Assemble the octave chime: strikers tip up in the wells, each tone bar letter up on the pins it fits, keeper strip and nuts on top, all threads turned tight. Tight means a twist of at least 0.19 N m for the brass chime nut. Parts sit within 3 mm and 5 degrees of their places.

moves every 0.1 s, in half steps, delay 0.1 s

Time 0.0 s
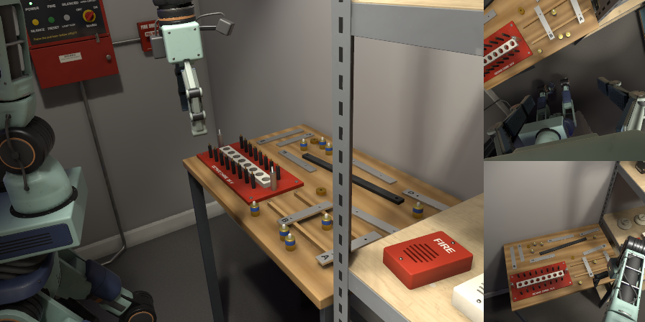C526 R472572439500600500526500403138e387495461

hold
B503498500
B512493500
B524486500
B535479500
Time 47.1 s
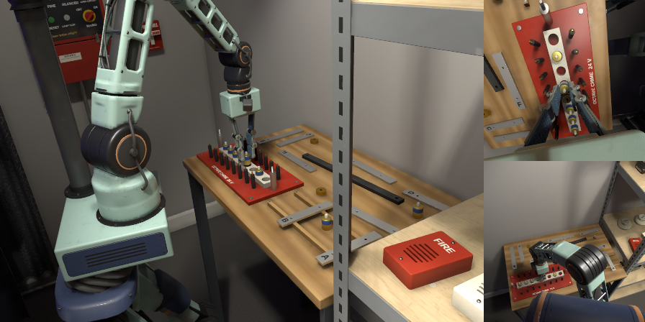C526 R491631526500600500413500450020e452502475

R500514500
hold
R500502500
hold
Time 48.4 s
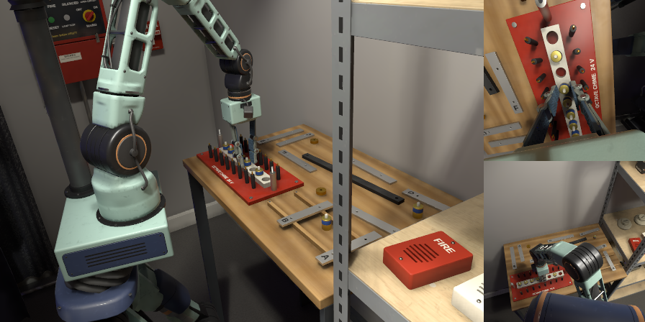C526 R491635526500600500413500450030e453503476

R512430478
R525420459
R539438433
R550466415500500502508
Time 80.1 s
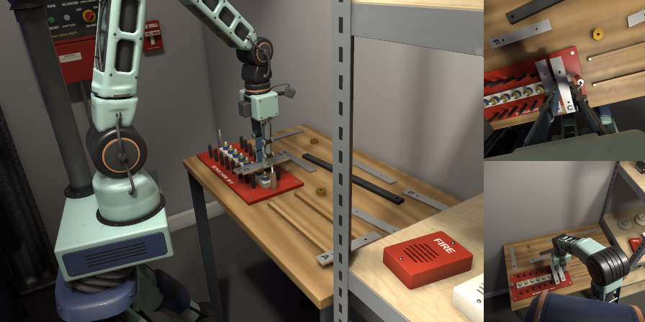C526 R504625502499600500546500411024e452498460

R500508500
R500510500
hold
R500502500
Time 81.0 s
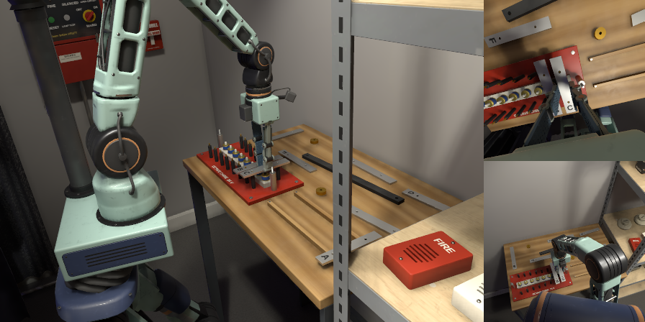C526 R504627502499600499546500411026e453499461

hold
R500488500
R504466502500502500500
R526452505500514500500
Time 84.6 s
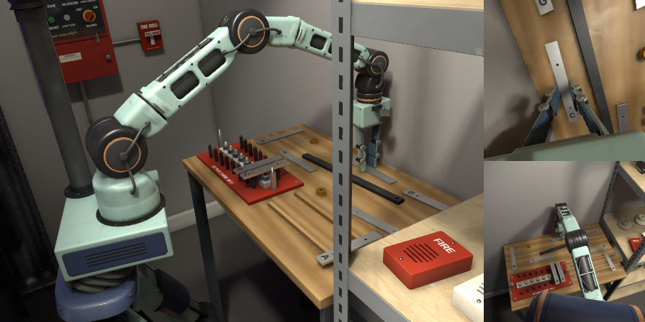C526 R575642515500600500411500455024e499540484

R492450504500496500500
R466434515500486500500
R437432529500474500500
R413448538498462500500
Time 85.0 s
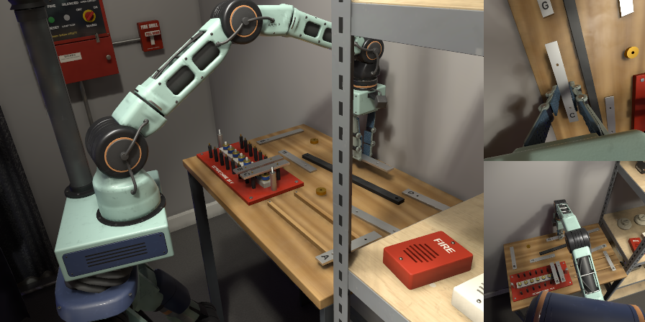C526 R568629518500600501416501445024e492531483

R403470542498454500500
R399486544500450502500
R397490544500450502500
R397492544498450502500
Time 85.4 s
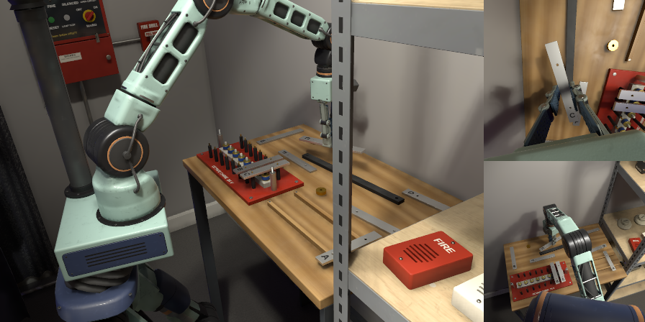C526 R546625528501600501441501419024e479518483

R399492546498448502500
R397492546500448502500
R395492546500450502500
R397492544500450502500
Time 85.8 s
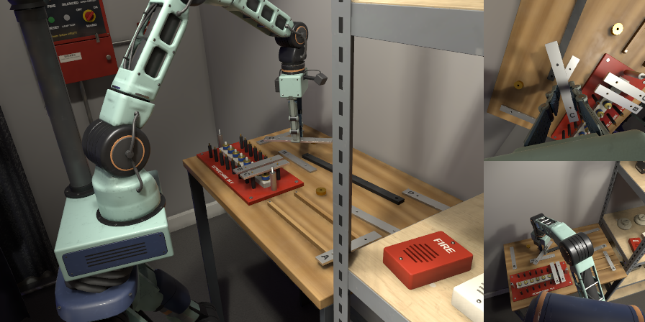C526 R524623537500600500476500403024e468511482

R397492546500448502500
R399492544500450500500
R397492546500450500500
R397492546500450502500
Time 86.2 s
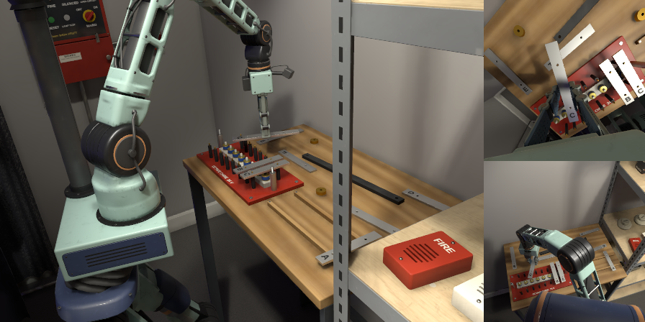C526 R501621547501600500515500401024e460507482

R397494546500452502500
R401496544500462502500
R407502540500472502500
R435516529500484502500
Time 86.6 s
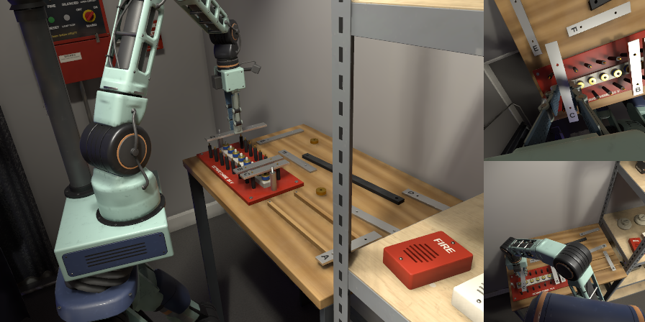C526 R482621555500600500541500409024e455506484

R468526515
R490518504
hold
hold
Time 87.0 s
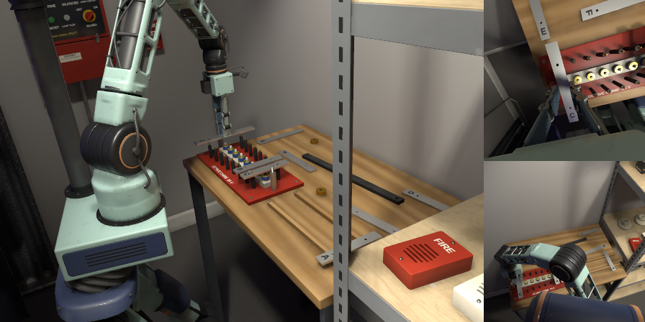C526 R475624558499600500545500411024e454507487

R500500500
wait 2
R500502500
R500506500
R500508498
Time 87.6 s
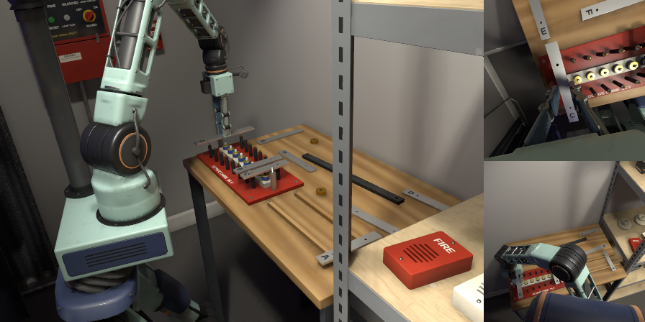C526 R475625558499600500545500411024e454508487

R500508498
R500510500
R500510502
R500506500
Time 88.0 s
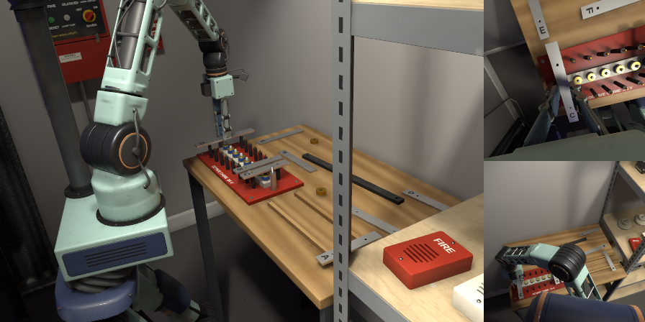C526 R475627558499600500545500411024e454508488

hold
hold
hold
R500502500
R500506500500498500510
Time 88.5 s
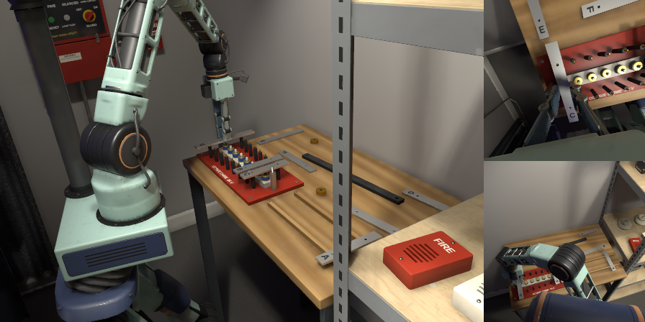C526 R475628558499600500545500411024e454508488

R500506500500498500507
R500502500500500500500
hold
R500496500
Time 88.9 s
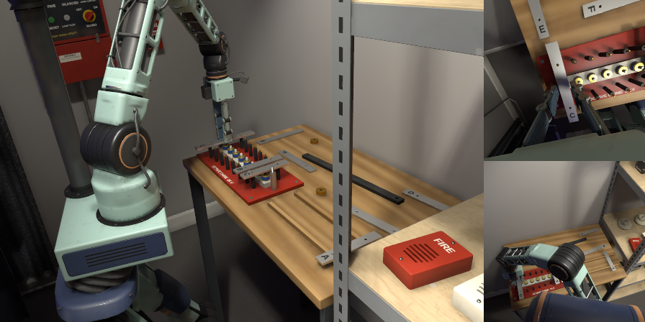C526 R475628558499600500546500411031e455508488

R500478500
R504456504
R524442516
R549444529500500500510
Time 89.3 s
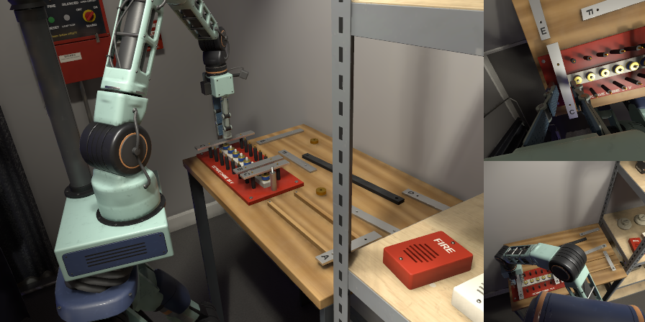C526 R475623558500600500546500411031e454507487

R573466544
R585490554
R591502558
R593502556
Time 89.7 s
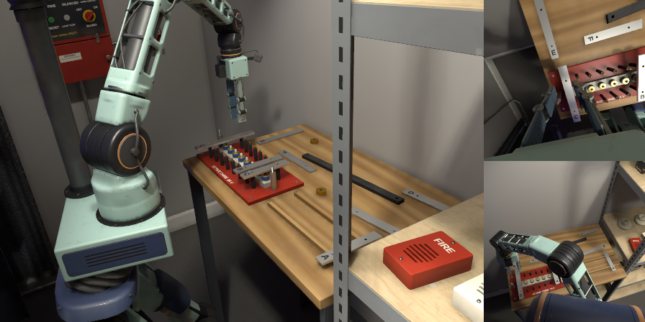C526 R491616569499600500546500411041e462515494

R593500556
R591504558
R585516556
R577534550
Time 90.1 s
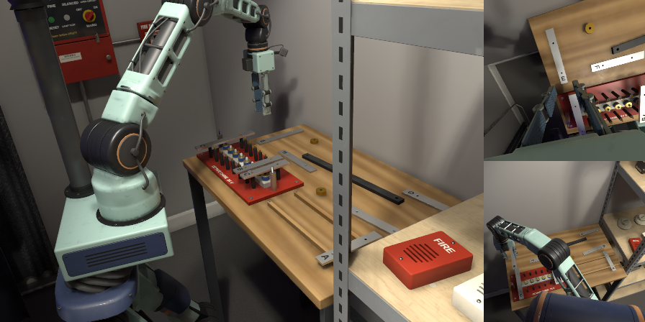C526 R511616581499600499546500411041e473532506

R549562531
R518582512
R502572504
R500548502
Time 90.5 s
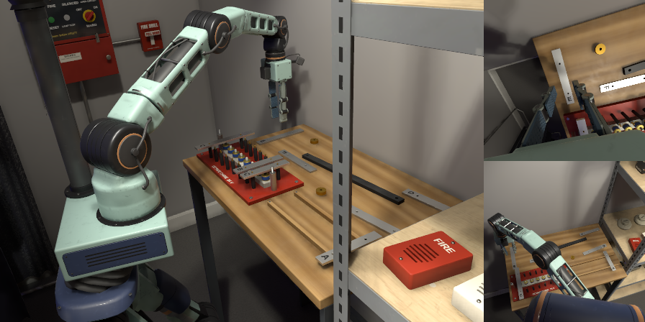C526 R519630586499600499546500411041e478544511

R500522502
hold
hold
hold
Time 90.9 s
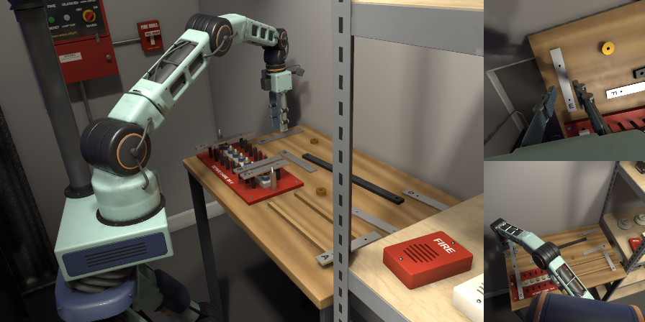C526 R519635586500600500546500411041e478545512

hold
R502518500
R502532498500502500500
R502534498
R500524500
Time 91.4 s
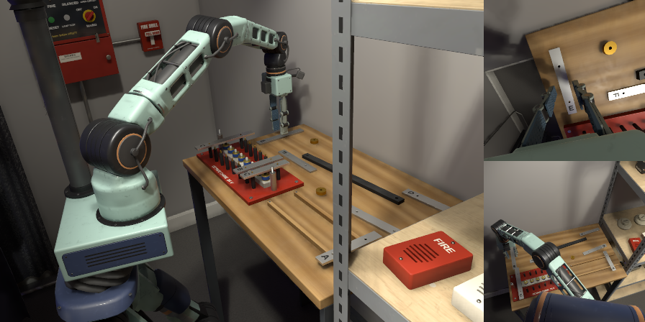C526 R520639586499600500545500411041e478546512

R500514500
hold
hold
R500500500500500500475
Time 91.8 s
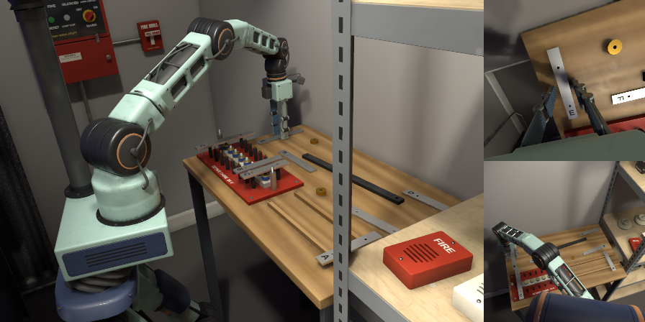C526 R520642586500600500545500411041e478547512

hold
hold
hold
hold
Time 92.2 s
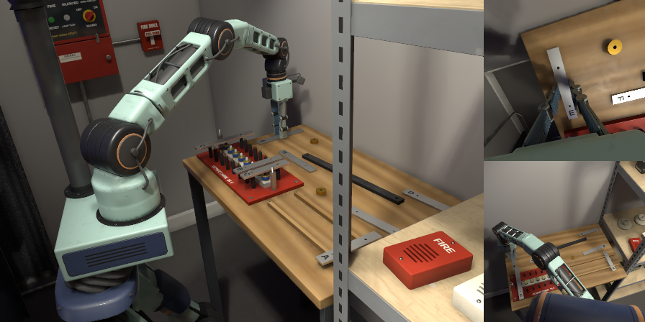C526 R520642586500600500545500411024e479547513

hold
R500496500
R500478500
R500454500
R498426498
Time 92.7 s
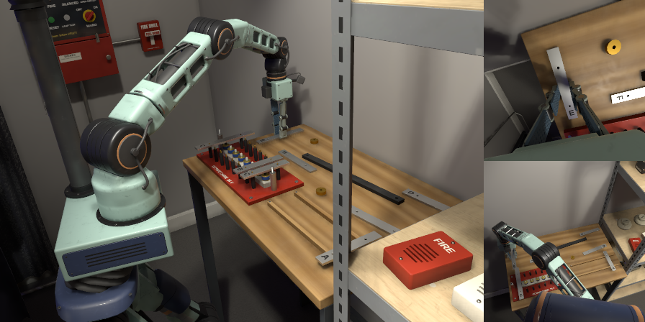C526 R520639586499600500545500411024e478545512

R492410490
R471424465e485430460
R449454439498500500500
R436478423
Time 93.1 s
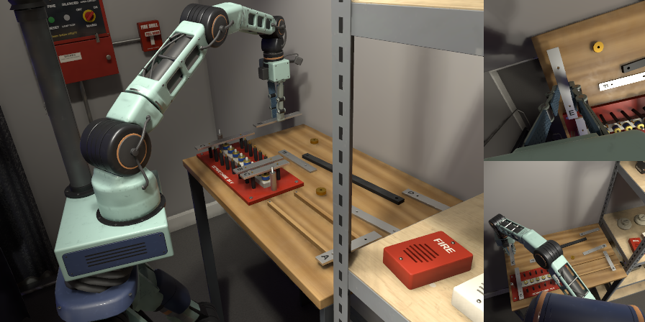C526 R516623581500600500545500411024e474530503

R432488421
R432496419
R432496419
R432496419
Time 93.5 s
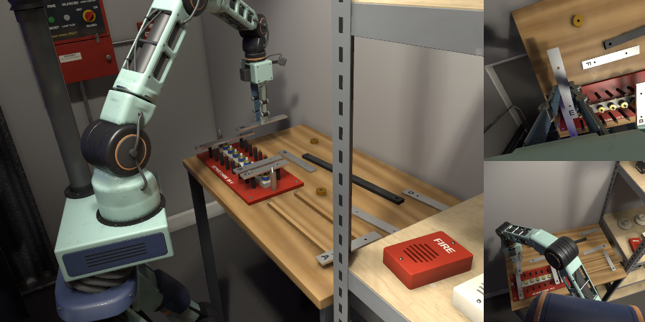C526 R501621564500600500545500411024e464513489

R434496421
R436502423
R441508431
R461518455
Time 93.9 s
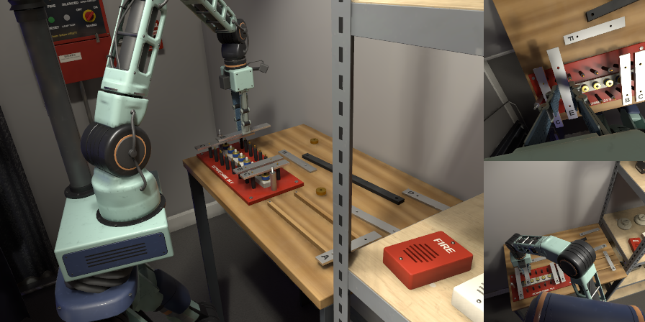C526 R487620546500600500545500411024e454503477

R482526480
R496520494
hold
hold
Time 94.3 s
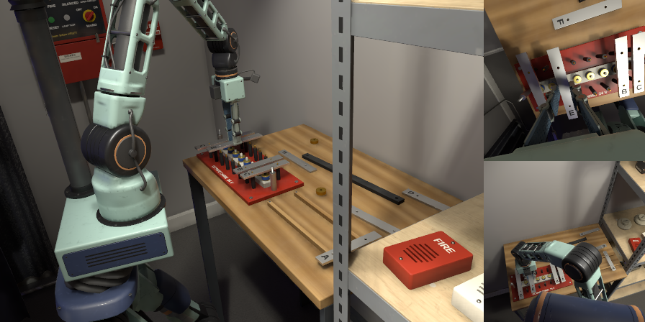C526 R483624542500600499545500411024e454503477

hold
R500502502
R500506502
R500508500
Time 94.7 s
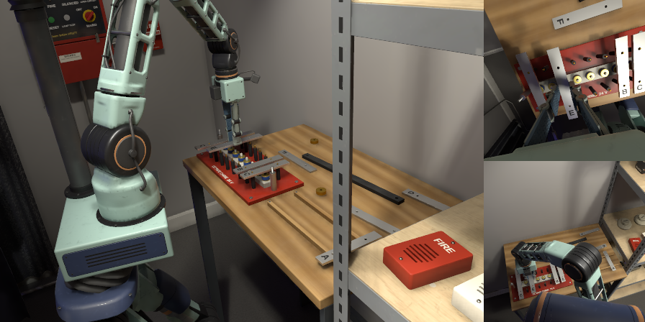C526 R483625542500600500545500411024e454503477

R500508500
R500510500
R500510500
R500506500502498500500
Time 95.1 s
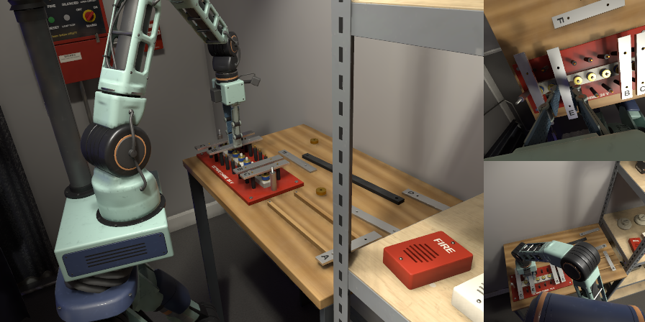C526 R483627542500600499545499411024e455504478

R500502500
hold
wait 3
R498500502
hold
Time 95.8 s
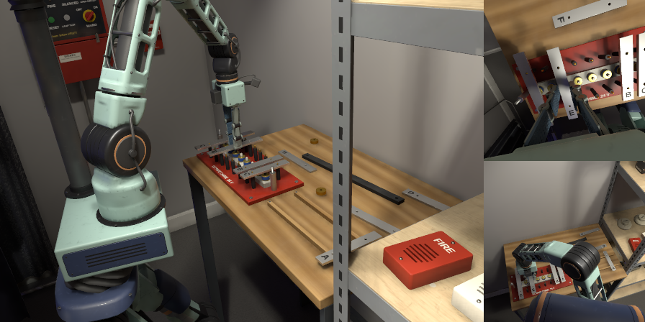C526 R483627542500600500546500411024e455504478

hold
R498502500500500502500
R498506500500500502510
R500506502500500500507
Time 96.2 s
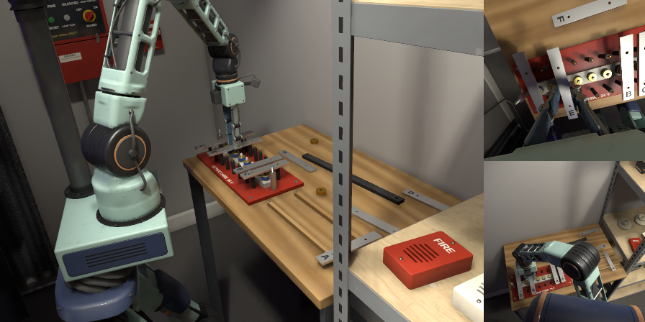C526 R483628542499600500545500411026e455504478

hold
hold
R502496498
R506482492
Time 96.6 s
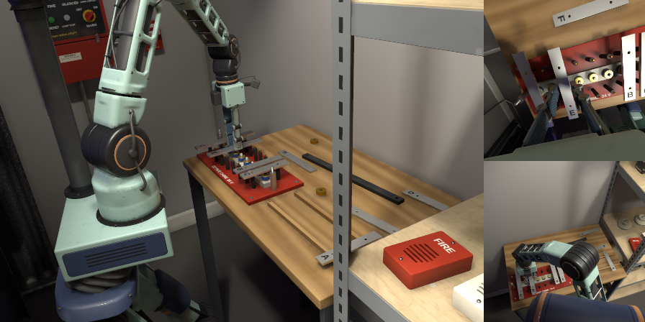C526 R483628542500600500545500411031e455504479

R516466480500498500500
R539470455500490500500
R561484429500478500500
R572496415500466500500
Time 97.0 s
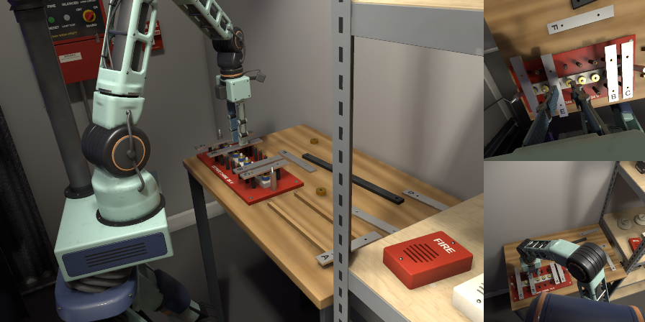C526 R491623533500600500553500415031e454502471

R572498413500456500510
R572500415498450500500
R572502417498450500500
R572502417498450500500
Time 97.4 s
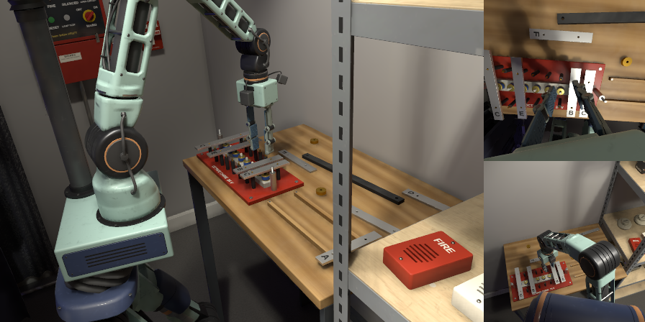C526 R507623515499600500579501438041e458501464

R572500417500450498500
R574500415500450498500
R574500415498448498500
R572502415498448500500
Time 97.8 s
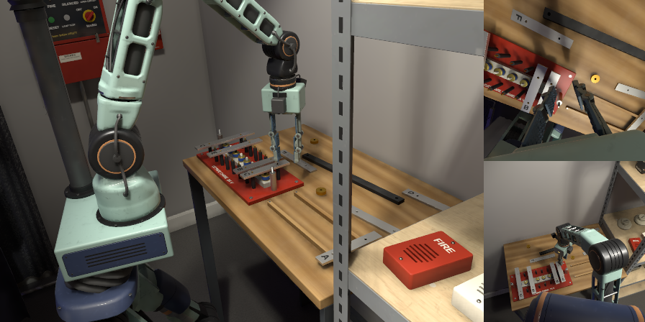C526 R521623499499600501594501467041e461501459

R572502415498448500500
R574500415498450498500
R572500417500450498500
R572500417500448500500
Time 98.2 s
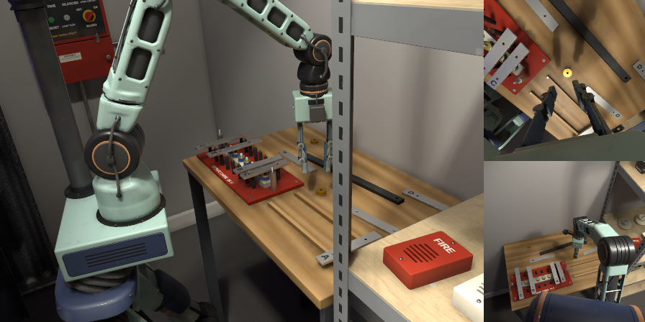C526 R539623478499600501600501510041e471505450

R572502417498450500500
R572506417498450498500
R572512417500452498500
R566528425500462498500
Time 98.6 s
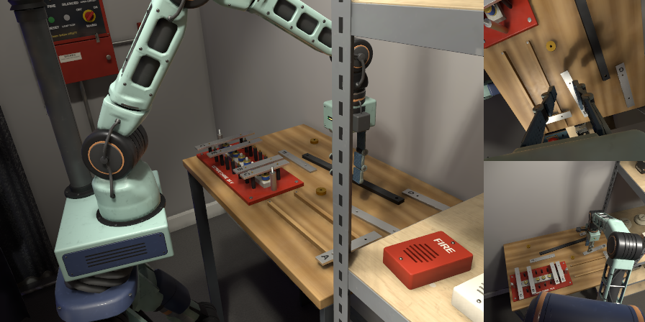C526 R555624460499600500589501546041e481511442

R553544439500474498500
R533548463498486498500
R512542486
R502524498
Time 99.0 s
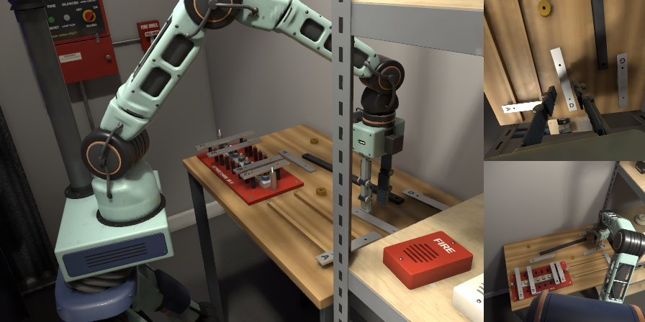C526 R563634451499600500582500557041e489518437

hold
R500500502
R500500502
R500504500
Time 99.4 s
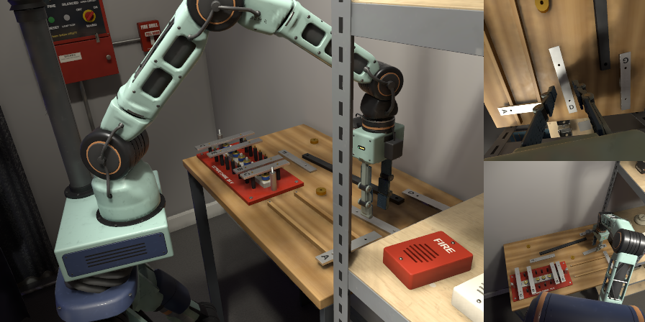C526 R563635451500600500583500556041e489518437

R500516500500498500500
R500532502
R502534502
R502526500500500500475
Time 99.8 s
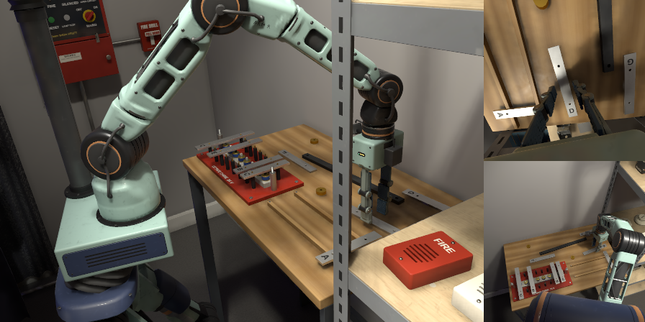C526 R563640451500600500582500557041e492520437

R500514500
hold
hold
hold
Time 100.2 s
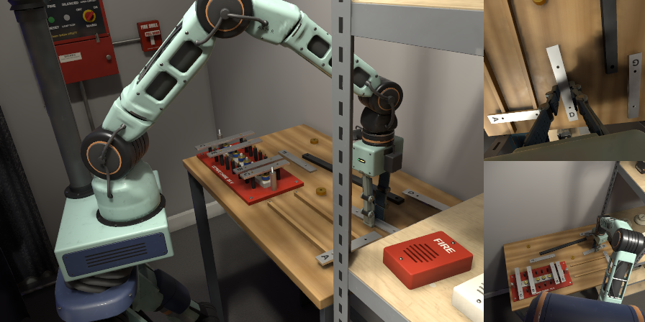C526 R563642451500600500582500557024e492521437

hold
R500496500
R500476500
R500450500
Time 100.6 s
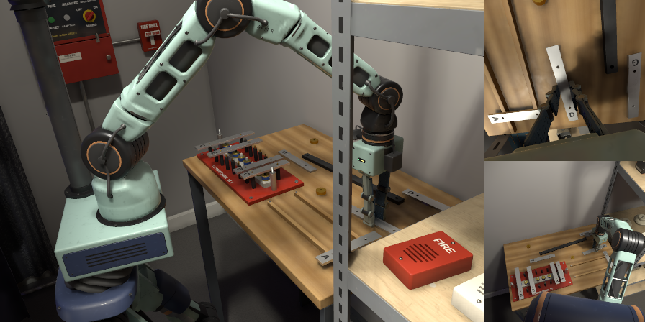C526 R563640451500600500582500557024e491520437

R498422502500502500500
R490406510500504500500
R471412533500512500500
R451436557500522502500
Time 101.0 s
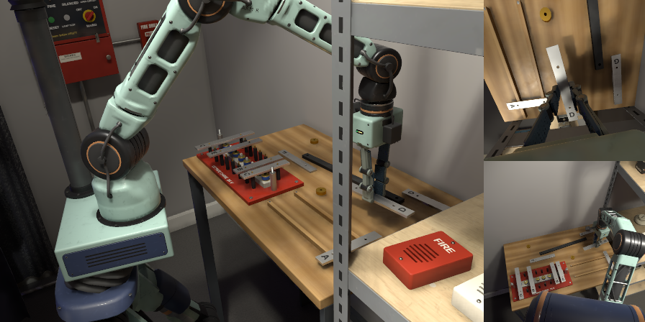C526 R560622454501600500584499553024e482512439

R438464575500532502500
R432482583500540500500
R430494583502544500500
R430498583502546502500
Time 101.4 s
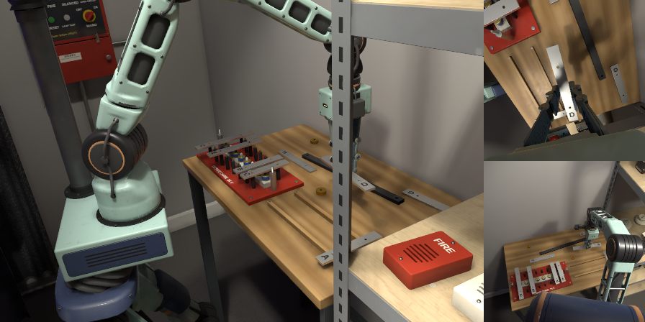C526 R546617471501600500596499528024e471505447

R428500585502546502500
R428500585500546502500
R430500585500546500500
R432500583502546500500
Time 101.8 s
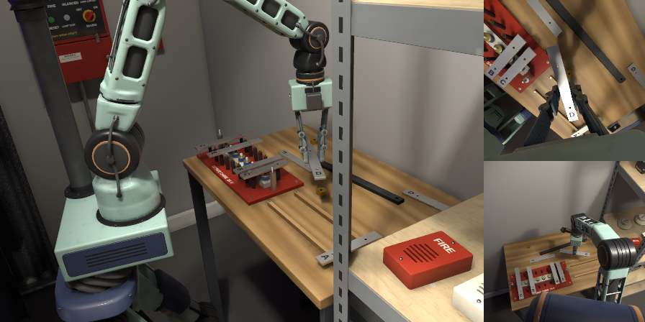C526 R530617490500600499600500493024e463501454

R430500583502546500500
R428500585502546502500
R428498587500546502500
R432498583500546502500
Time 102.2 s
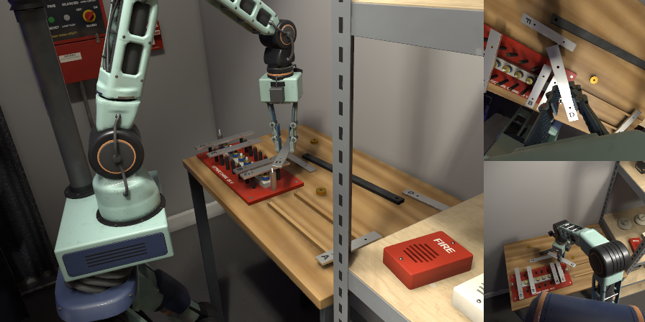C526 R516617506500600500593500464024e459500458

R430500583502546500500
R430500585502546500500
R430500585502546500500
R430500585502546502500
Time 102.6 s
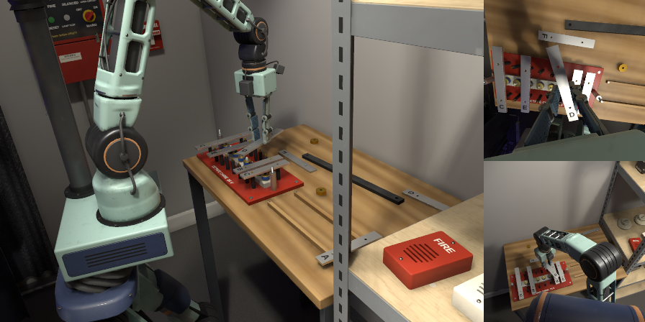C526 R499617526500600499573499431024e455500466

R430500585502544502500
R432502583500540500500
R434514579500530500500
R441524569502520500500
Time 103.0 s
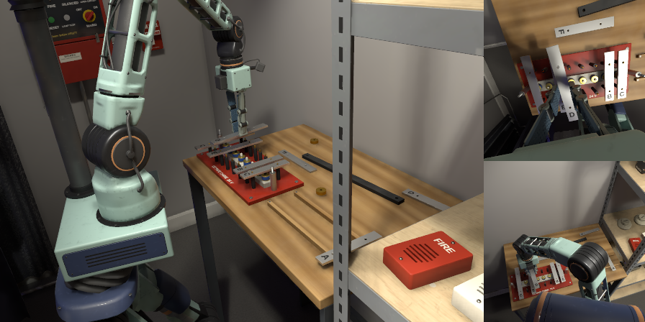C526 R484618544500600499550499413024e454503476

R463532545
R484534522502504502500
R496522504
hold
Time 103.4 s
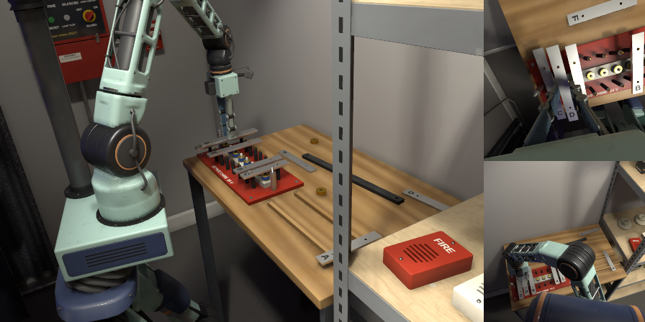C526 R479624550499600499545500411024e455505481

hold
hold
R504502500
R504506500
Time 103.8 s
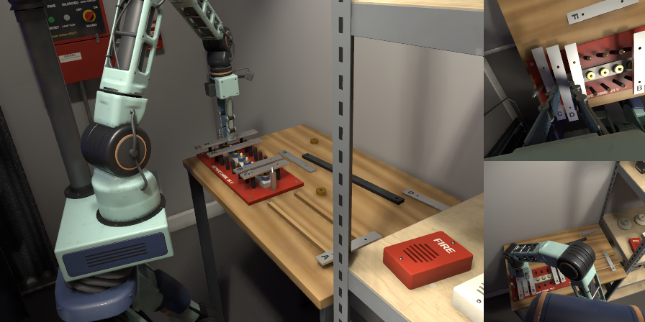C526 R479624550499600500546500411024e455505481

R504508500
R500508500
R500510500
R500512500
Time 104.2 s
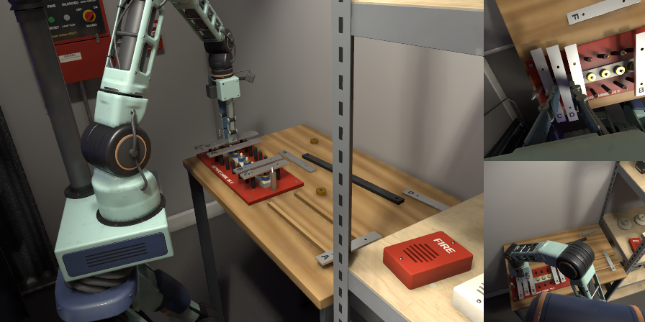C526 R479626550499600500546500411024e456506482

hold
hold
hold
R500500500500500500510
R500500500500500500507
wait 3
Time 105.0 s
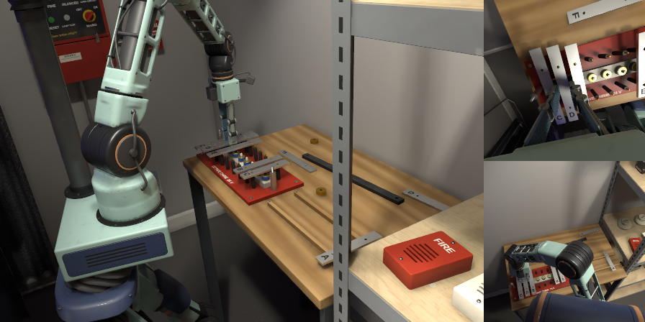C526 R479627550499600500546500411024e457506482

hold
hold
hold
R500498500
